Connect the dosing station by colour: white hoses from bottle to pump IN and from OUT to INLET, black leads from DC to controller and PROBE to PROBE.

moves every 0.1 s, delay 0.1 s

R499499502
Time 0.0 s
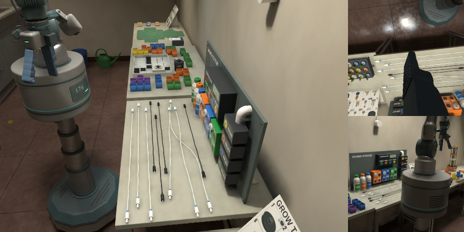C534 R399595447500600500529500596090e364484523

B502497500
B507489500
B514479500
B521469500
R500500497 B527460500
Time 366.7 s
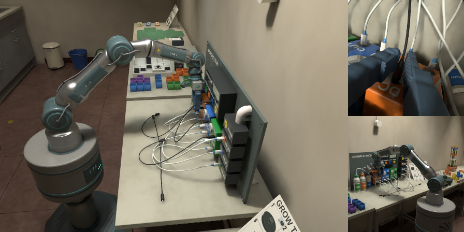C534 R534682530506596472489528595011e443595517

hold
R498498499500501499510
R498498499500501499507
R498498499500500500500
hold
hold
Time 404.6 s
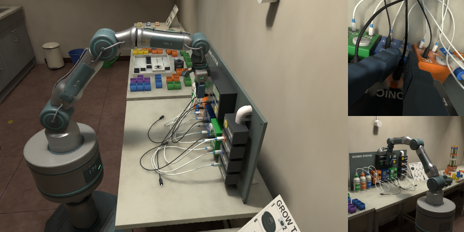C534 R535649508507599509489492599011e435582495

R504498499
hold
hold
hold
hold
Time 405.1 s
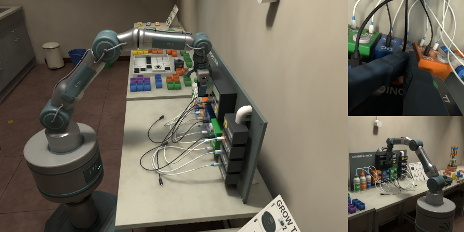C534 R536649509508599509489492599000e436584495

hold
R498499499500500500518
R497499499
hold
hold
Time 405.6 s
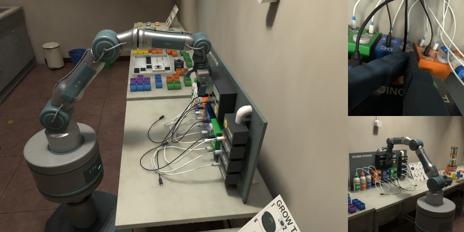C534 R536649509508599509489492599000e436583495

hold
hold
hold
hold
R498498499
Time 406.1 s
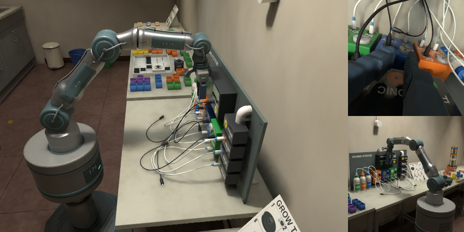C534 R536649508508599509489492599018e436583495

hold
R498498499
hold
hold
hold
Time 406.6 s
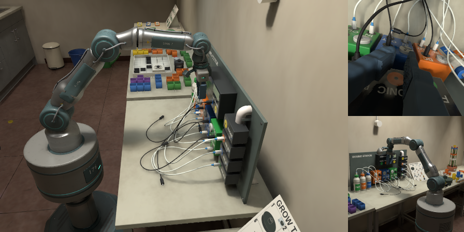C534 R536649508508599509489492599018e435583495

hold
hold
R489499498500500500509
R479499497500500500516
R469497495
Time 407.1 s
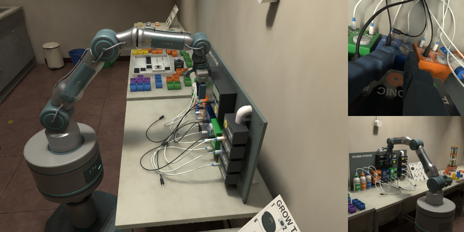C534 R534649508507599509489492599018e434582495

R463498494
R457498493
R452498493
R450498492
R451499492
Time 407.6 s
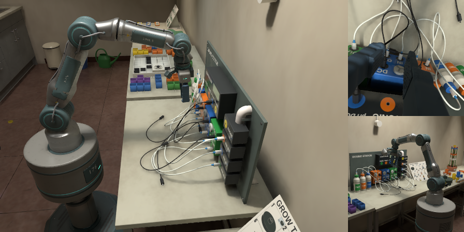C534 R514649506508599509489492599034e414569493

R455499493
R461499494
R469499495
R477499496
R487499498
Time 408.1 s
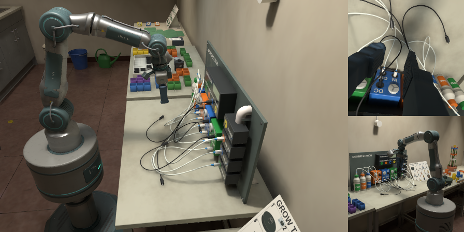C534 R491649503508599509489492599034e394562491

hold
hold
hold
R497499509501496501500
R496502521501492502500
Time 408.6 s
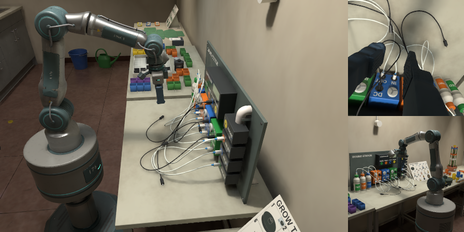C534 R488649503507599509489492599034e391561491

R495509530502489503500
R495515536502486503500
R494521538503484504500
R494526538503483504500
R494531536504483504500
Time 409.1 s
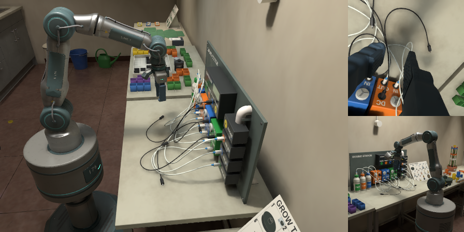C534 R487656520499599513468487594034e398563495

R494533534504484504500
R494535532504484504500
R495537531504483504500
R495538530505483504500
R495538528505484504500
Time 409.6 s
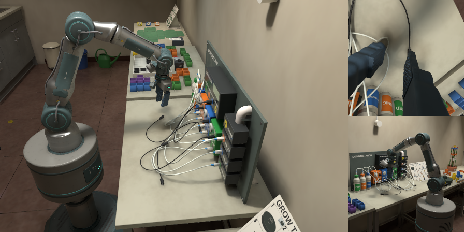C534 R485675539487598517441478578034e412569503

R495535523504486503500
R495532517503489502500
R495530512502493501500
R496529509
R496524506
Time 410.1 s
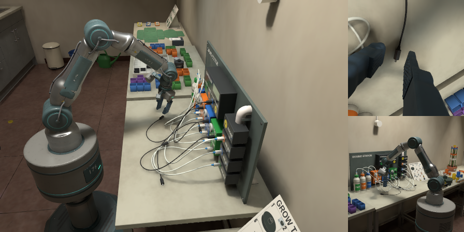C534 R483695551477596518426470560034e425578511

R497518504
R498509501
hold
R499498499
hold
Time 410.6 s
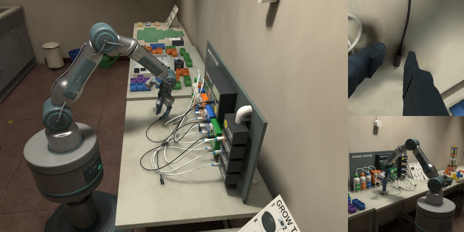C534 R482704553477595519426470560034e429581513

R499499500
hold
hold
hold
R500499500
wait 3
R497508500500500500484
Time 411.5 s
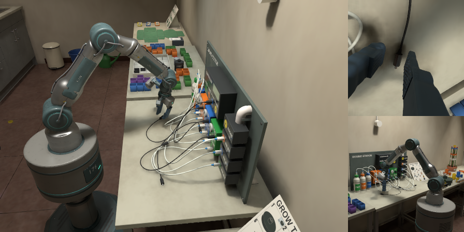C534 R483704553477595519426470560034e429581514

R495517501
R495518501500499500500
R496514501
R495511501
R496510501
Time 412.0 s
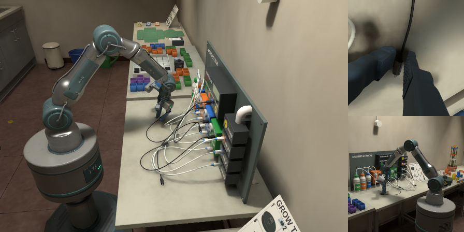C534 R481711554477595518425470559018e432584515

R498506501501501499500
R499503500502501499500
R499503500502500499482
R499503500501500500500
hold
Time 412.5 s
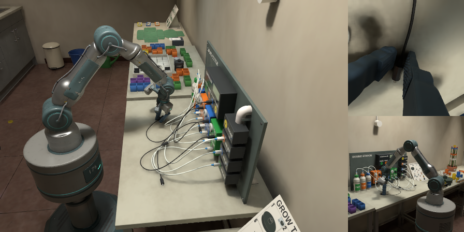C534 R481714554478596520425471559017e432585516

hold
hold
hold
R498497500
R498488500
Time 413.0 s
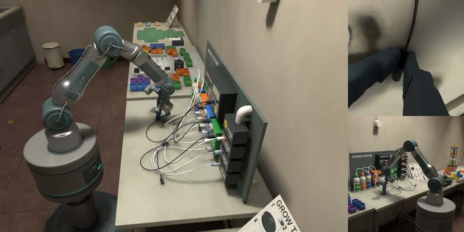C534 R481714554478595520425470559011e433585516

R498479500
R498477499
R498483499
hold
hold
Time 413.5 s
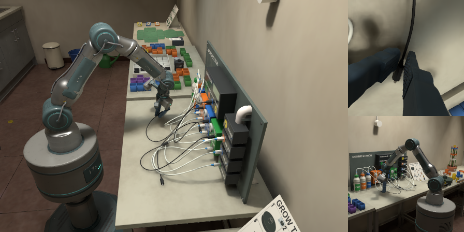C534 R480706554478595521425470560011e428581514

hold
hold
R499489496500502499500
R499478492499504499500
R500468487499506499500
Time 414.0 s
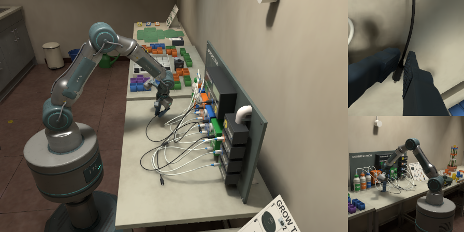C534 R480705554479595521426470560011e427580513

R502462485499508498500
R505457481498510498500
R507455479497510498500
R511456478497511498500
R514457476497511497500
